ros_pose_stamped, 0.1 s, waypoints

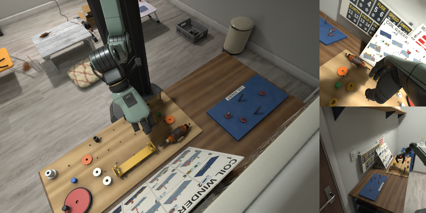R 584 17 97, 0 1 -100, 94 35 1, 37, tips 19 28 148, 31 84 150, 8 85 149, -13 48 79. Base. Camera 902 35 673, -54 9 -84, 23 97 -5
pose: {position: {x: 0.5841, y: 0.0172, z: 0.0973}, orientation: {x: -0.568, y: -0.823, z: -0.005, w: 0.002}}
gripper: {position: 0.0374}
thumb: {thumb_x: 0.0194, thumb_y: 0.0280, thumb_z: 0.1484}
index: {index_x: 0.0306, index_y: 0.0844, index_z: 0.1497}
middle: {middle_x: 0.0083, middle_y: 0.0845, middle_z: 0.1494}
ring: {ring_x: -0.0134, ring_y: 0.0482, ring_z: 0.0794}
base: {forward: 0.0000, left: 0.0000, turn_left: 0.000}

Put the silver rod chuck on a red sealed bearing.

pose: {position: {x: 0.5984, y: -0.0597, z: 0.1008}, orientation: {x: -0.578, y: -0.816, z: 0.000, w: 0.001}}
gripper: {position: 0.0379}
thumb: {thumb_x: 0.0195, thumb_y: 0.0276, thumb_z: 0.1485}
index: {index_x: 0.0306, index_y: 0.0846, index_z: 0.1497}
middle: {middle_x: 0.0083, middle_y: 0.0848, middle_z: 0.1495}
ring: {ring_x: -0.0133, ring_y: 0.0479, ring_z: 0.0796}
base: {forward: 0.0005, left: 0.0000, turn_left: 0.000}
